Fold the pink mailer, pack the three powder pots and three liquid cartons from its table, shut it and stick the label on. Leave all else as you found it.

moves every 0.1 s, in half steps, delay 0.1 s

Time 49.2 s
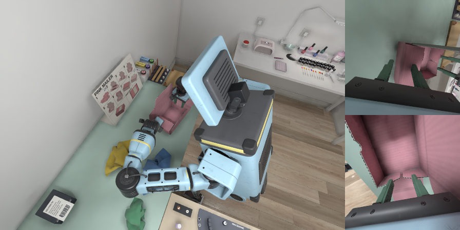C556 R530742442499600500418499557049e593688485 L496744395519583552554447565048e469685293

hold
L511500518491498516500
L522496531484494535500
L524498538475490543500
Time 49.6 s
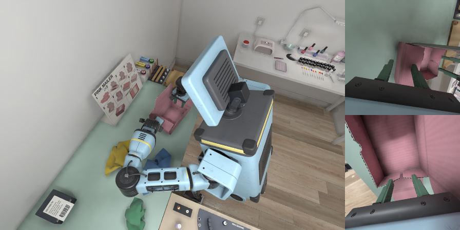C556 R530742442499600500418499557049e594688485 L496744396515586549556451567048e469684296

L518506532470486545500
L506516521474484547500
L498524508483484545500
L490526497491488537500
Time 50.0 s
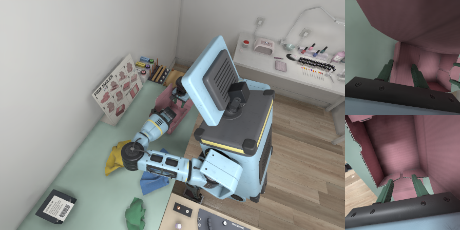C556 R530742442499600500418499557049e593688485 L500744402482593532560485579048e471677321

L488522492499492531500e511496534
L487520488506496523500
L487518486506498516500
L490512491504500507500
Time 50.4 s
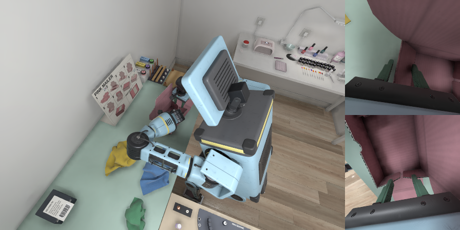C556 R530742442498600500418499557049e593689485 L499749401458586529556500583048e474677330

L495506496
hold
hold
L498502501500500500460
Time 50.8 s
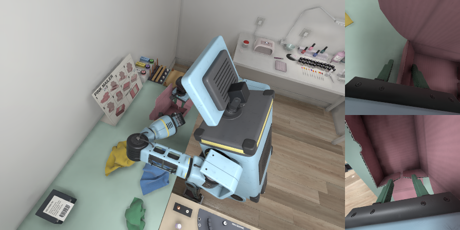C556 R530742442499600500418499557049e594689485 L498750400455584530556500583048e473678329

L498502501500500500460
L496502499498500501466
hold
hold
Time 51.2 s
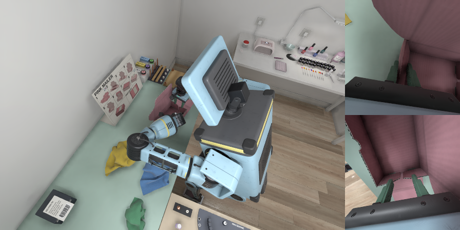C556 R530742442498600500418499557049e593689485 L498750400455584531556500583017e473679330

hold
hold
L499500504498500499495
hold
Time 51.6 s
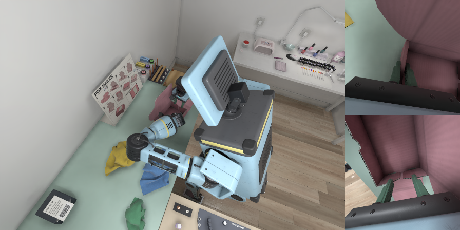C556 R530742442498600500418499557049e593689485 L498750399455584530556500583011e473679329

hold
L499502504501502498504
hold
L499502504500500500500
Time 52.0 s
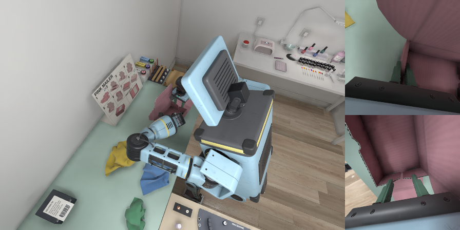C556 R530742442498600500418499557049e593689485 L498750399455584530556500583010e473678329

hold
hold
L498510501500500500514
L496520499500500500503
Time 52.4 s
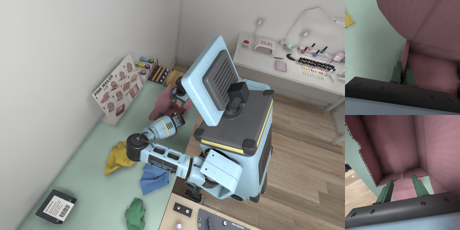C556 R530742442498600500418499557049e594689485 L498750399455584530556500583010e473678329

L495526496
L496528499
L495530496
L497524497
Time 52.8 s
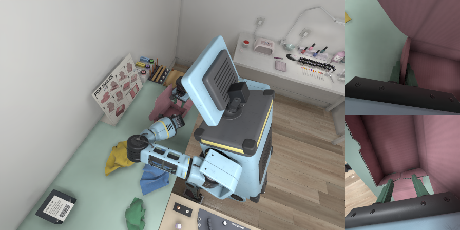C556 R530742442498600500418499557049e593689485 L498754399455584531556500583013e473681329

L497516497
hold
hold
L496510499498500499487
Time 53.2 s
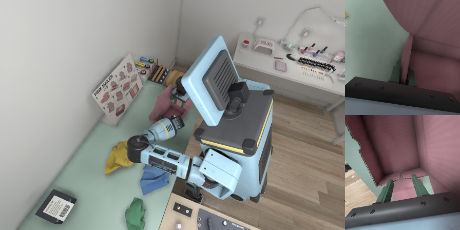C556 R530742442498600500418499557049e593689485 L498756399455584531556500583013e474683329

hold
L496508499
hold
hold
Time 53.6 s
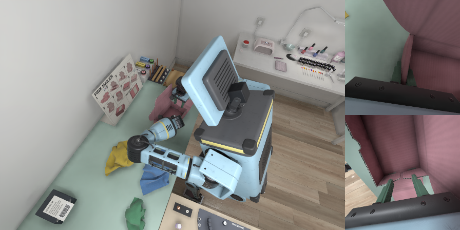C556 R530742442498600500418499557049e593689485 L498756399455584530556501583008e474683329

L496512499502500501500e500500500
L496518501
hold
hold
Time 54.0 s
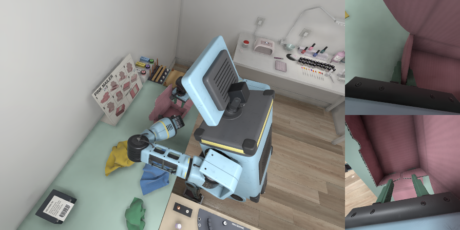C556 R530742442498600500418499557049e593689485 L498756399455584529556501583008e474682330

L496522499502500501514
L496524499502500501504
hold
hold
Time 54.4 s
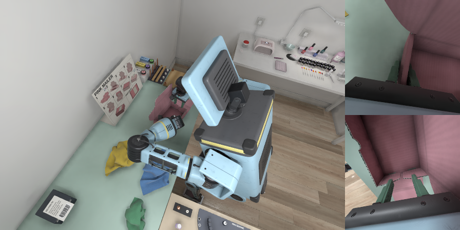C556 R530742442498600500418499557049e593689485 L498757399456585530556500583021e474683329

hold
hold
hold
L494512498499498504493
L494508498499498504493
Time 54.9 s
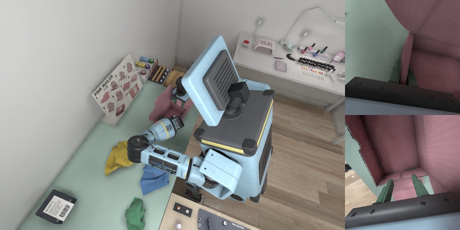C556 R530742442498600500418499557049e593689485 L498757399457585531556499583013e474683329

L494508500501500504495
L496508501501500502495
L496512501
L496518501
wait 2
L496522501503500503515
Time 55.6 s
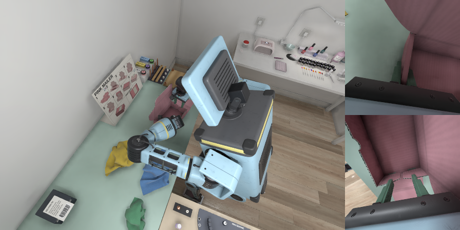C556 R530742442498600500418499557049e593689485 L498757399456585529556500583009e474683329

L496524501503500503504
hold
hold
hold
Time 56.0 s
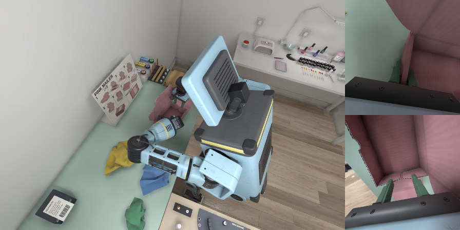C556 R530742442498600500418499557049e593689485 L498757399457585530556499583013e474683329

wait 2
R504486501499500496460e498484501 L494520500501500504495
R505454506499504496460
R514452525500528500460
R527476543500554500463
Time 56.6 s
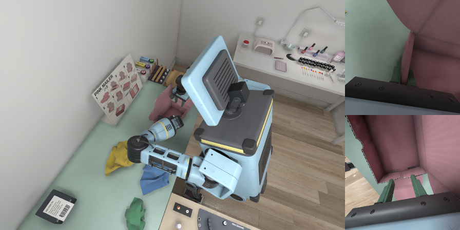C556 R531738443500600500419500558037e593685486 L498757399458586529556500583009e474683329

R534490554500568500500 L494518500502500507497
R534496554502570499500
R534502554502568499500
R532510553502568499500e554492508
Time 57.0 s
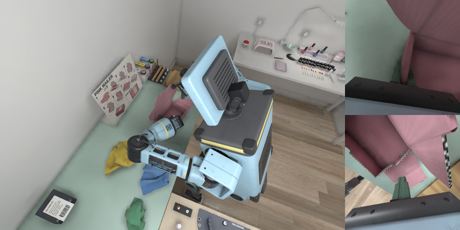C556 R538734453500600500453500588000e605684489 L498757399457586529556500583009e474683329

R532518553502568499500
R534524554504568499500
R535534552506568500500
R533540551507566498500
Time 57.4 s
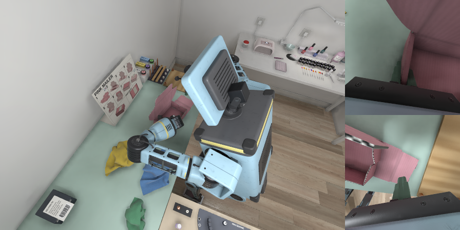C556 R545737465501600502503498600000e616683490 L498757399457586529556500583009e474683329

R533540549505564497500
R530538546504560499500
R518526530504540499500
R507512512502516499500
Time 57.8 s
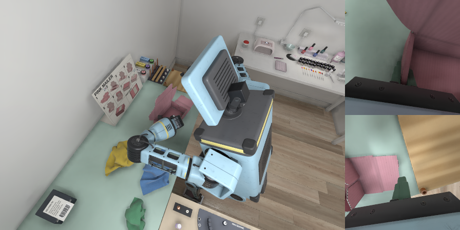C556 R553745475503600505550494587000e625685490 L498757399457586529556500583009e474683329

L494518500505498506500
R500500500500500500500
hold
hold
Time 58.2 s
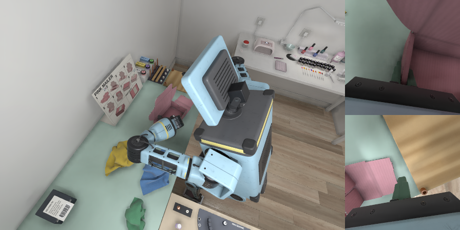C556 R554747477504600506556493582000e626686489 L498757399458586529556500583009e474683329

R499538496500498500500
R500572492500496500500e494516498
R502566492
R501538498
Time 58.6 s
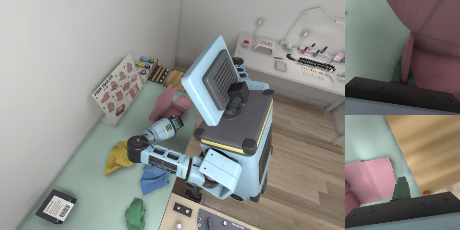C556 R554754476504600506555493583000e625688489 L498757399457586529556500583009e474683329

R500518500
R499510502
hold
hold
R492506493498500501500
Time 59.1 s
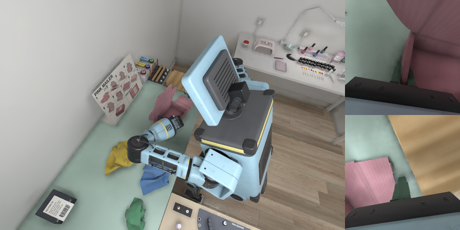C556 R554758476503600506555493583000e625689489 L498757399458586529556500583009e474683329

R483504487495502503500
R481502486
R486500490496500501500
R493490496495500503500
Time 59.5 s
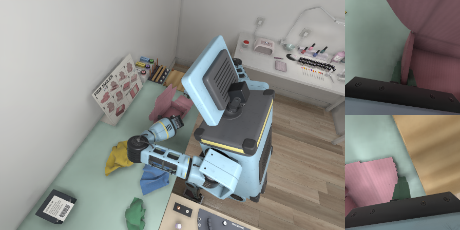C556 R552758474502600504556495583000e624689489 L498757399457586529556500583009e474683329

R493480494492500506500
R492472491492500506500
R491470489493500504500
R487468486493500504500
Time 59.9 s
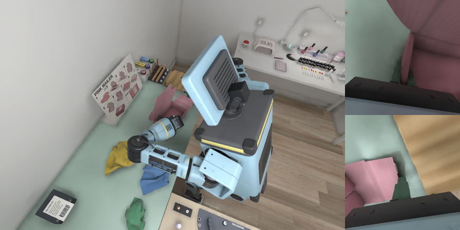C556 R551754473500600500556500583000e625688489 L498757399457586529556500583009e474683329

R482468482492498506500
R476468476490498507500
R471472471485500510500
R464482467472500519500
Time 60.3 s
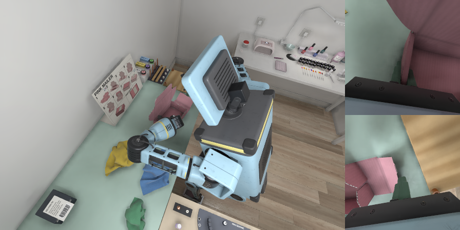C556 R549747470496600494555507583000e625687489 L498757398457586528555500583009e474683329

R461496463459500527500
R467504471454500530500
R477510481454500530500
R485520494464502525500
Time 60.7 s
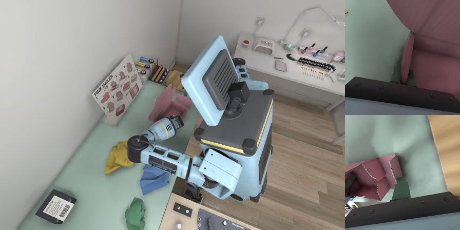C556 R542746463478591465550541576000e628688489 L498757398457586528555500584009e474683329

R493532502476502518500e520508495
R495540503
R496536499
R492504491503500497500
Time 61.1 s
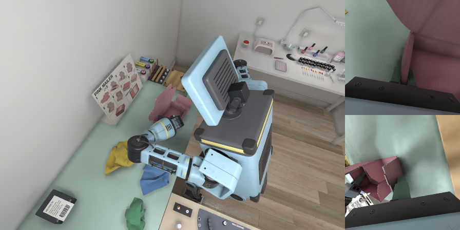C556 R541752464468582453546557568000e632690488 L498757398457586528555500584009e474683329

R488468484510500495500
R481448473519500493500
R476450468521500492500
R480466475516500494500
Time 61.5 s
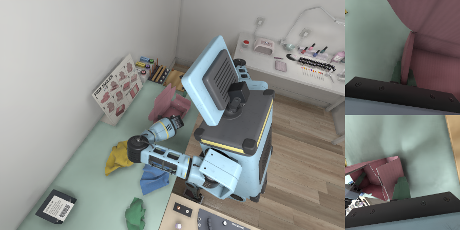C556 R538745460471587461548549573000e630689489 L498757398457586528555500583009e474683329

R489484488
R495496496
hold
hold
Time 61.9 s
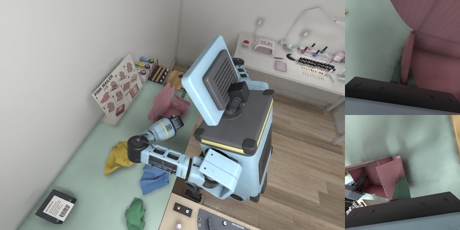C556 R536742457473590465549544575000e626688489 L498757398457586528555500583009e474683329

R492506498490498507540
R488512497479498515540
R490520497476498518540
R490522493480500519533
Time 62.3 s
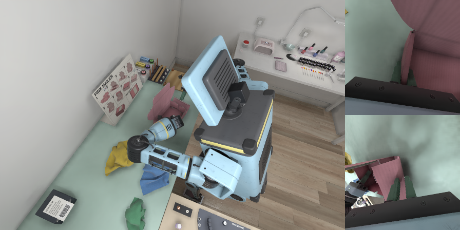C556 R535743456467584456544555571022e628689489 L498757398457586528555500584009e474683329

R486512485494500515500
R481500473510500509500
R473490463520502502500e476492505
R471488456528504498500
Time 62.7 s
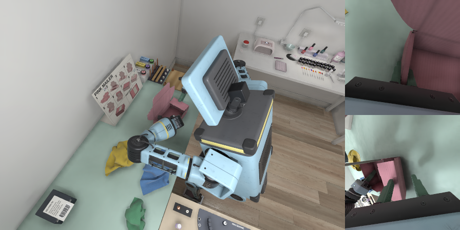C556 R533744453459579455538560570048e630691488 L498757398457586528555500584009e474683329

R471490456534504497500
R472492461540506497500
R475496465550510494500
R476502474553514489500
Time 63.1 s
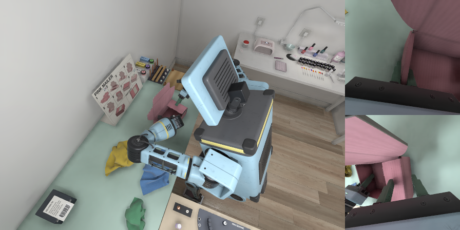C556 R527742443460589479543538582048e619690489 L498757398457586528555500583009e474683329

R485512487552516492500
R494522500548516500500
R501526511540512506500
R504522514528508510500e481512492
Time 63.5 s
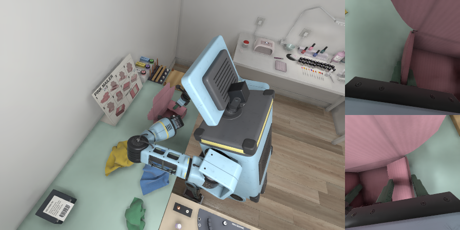C556 R525745441462591517553506585048e600693486 L498757398457586528555500583009e474683329

R508520517519504514500
R509518517513502512500
R509514513507502506500
R502506507501500502500
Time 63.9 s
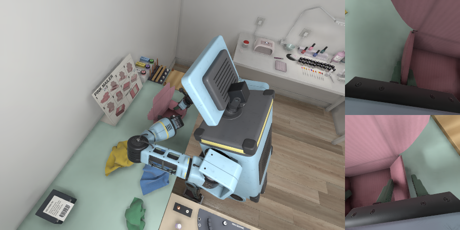C556 R526748444455584530555500583048e600696486 L498757398457586528555500583009e474683329

hold
hold
R499500504501500498460
hold
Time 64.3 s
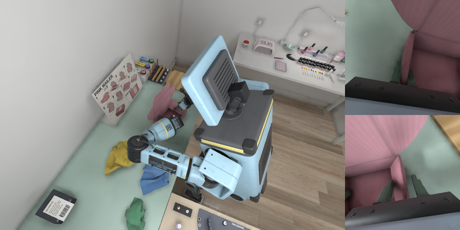C556 R527748444454584530555500584048e601696486 L498757399457586529556500583009e474683329

hold
hold
hold
R499502502500500500500
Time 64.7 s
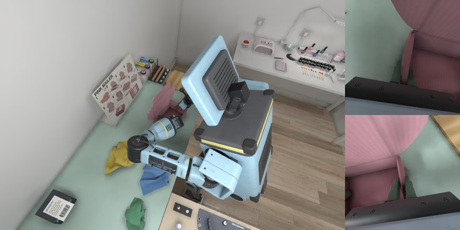C556 R527748444454584530555500584014e601696486 L498757399457586529556500583009e474683329

hold
hold
R499510502 L494516500503500505507
R501518504500500500514 L494512500
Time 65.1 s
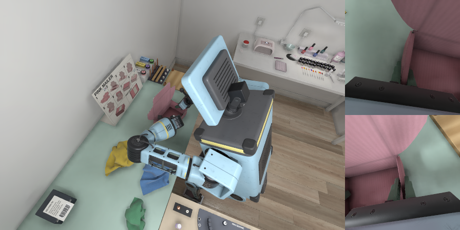C556 R527748444454584530555500583013e601696486 L498757399457586529556500583011e474683329

R501530504
R499538502
R498528501501500498486
R499522502 L494512500503500505500
